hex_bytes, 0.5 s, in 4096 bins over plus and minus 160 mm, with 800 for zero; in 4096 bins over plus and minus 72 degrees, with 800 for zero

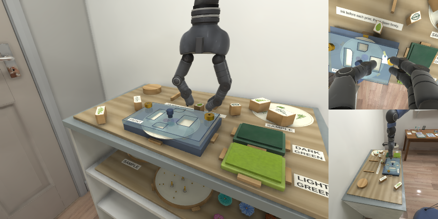R 88 167 404, -1 100 0, 92 0 -40, 33, tips 0 -29 177, 15 26 178, -15 26 178. Camera 276, -2 43 90, 100 5 0

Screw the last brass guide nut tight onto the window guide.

7C08FB87E80680162CC8A800800800800800800800800800
